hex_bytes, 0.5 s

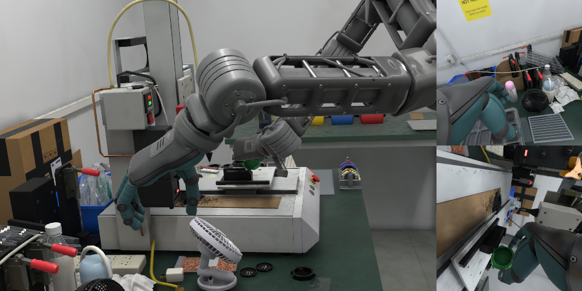R 66 398 1447, 16 41 90, -98 -1 19, 34, tips 15 14 124, 16 80 125, 7 45 62, -10 43 55. L -97 261 704, 0 94 33, 100 0 1, 60, tips 15 -9 125, 21 -84 125, 5 -84 125, -13 -85 122. Base. Camera 629, -2 24 97, 100 7 0

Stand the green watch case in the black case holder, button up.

8208647C0800800800CF9800800800800800800800800800800800800800800800800800800602800800800800800800800800800800800800800800800
